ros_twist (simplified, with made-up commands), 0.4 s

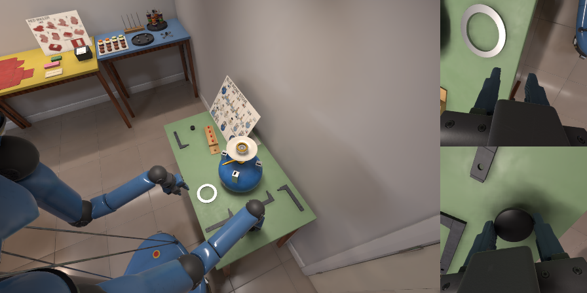R 545 -227 39, 0 0 -100, 34 -94 0, 55. L 413 113 109, 28 -9 -96, -91 28 -29, 38. Base. Camera 282 -352 1046, 39 45 -80, 72 -69 -4

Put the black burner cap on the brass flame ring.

right_twist: {linear: {x: 0.068, y: 0.017, z: 0.198}, angular: {x: 0.04, y: -0.06, z: 0.02}}
right_gripper: {position: 0.047}
left_twist: {linear: {x: 0.000, y: 0.000, z: 0.000}, angular: {x: 0.00, y: 0.00, z: 0.00}}
left_gripper: {position: 0.038}
cmd_vel: {linear: {x: 0.000, y: 0.000}, angular: {z: 0.000}}
